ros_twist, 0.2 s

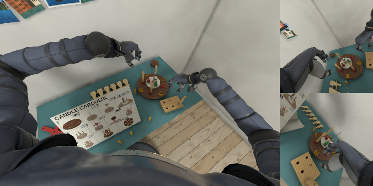R 535 -155 191, 1 0 -100, 55 83 1, 30, tips 15 24 124, 24 69 125, 6 69 125, -10 41 66, -21 39 60. L 520 100 397, 21 -15 -97, -88 40 -25, 30, tips 15 -24 125, 24 -69 126, 6 -69 126, -10 -40 66, -21 -39 59. Base. Camera 118 11 753, 52 8 -85, 15 -99 0

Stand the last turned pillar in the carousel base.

right_twist: {linear: {x: -0.059, y: -0.202, z: -0.022}, angular: {x: 0.00, y: 0.02, z: -0.29}}
right_gripper: {position: 0.030}
right_thumb: {thumb_x: 0.000, thumb_y: 0.000, thumb_z: 0.000}
right_index: {index_x: 0.000, index_y: 0.000, index_z: 0.000}
right_middle: {middle_x: 0.000, middle_y: 0.000, middle_z: 0.000}
right_ring: {ring_x: 0.000, ring_y: 0.000, ring_z: 0.000}
right_little: {little_x: 0.000, little_y: 0.000, little_z: 0.000}
left_twist: {linear: {x: 0.000, y: 0.000, z: 0.000}, angular: {x: 0.00, y: 0.00, z: 0.00}}
left_gripper: {position: 0.031}
left_thumb: {thumb_x: 0.000, thumb_y: 0.000, thumb_z: 0.000}
left_index: {index_x: 0.000, index_y: 0.000, index_z: 0.000}
left_middle: {middle_x: 0.000, middle_y: 0.000, middle_z: 0.000}
left_ring: {ring_x: 0.000, ring_y: 0.000, ring_z: 0.000}
left_little: {little_x: 0.000, little_y: 0.000, little_z: 0.000}
cmd_vel: {linear: {x: 0.000, y: 0.000}, angular: {z: 0.00}}
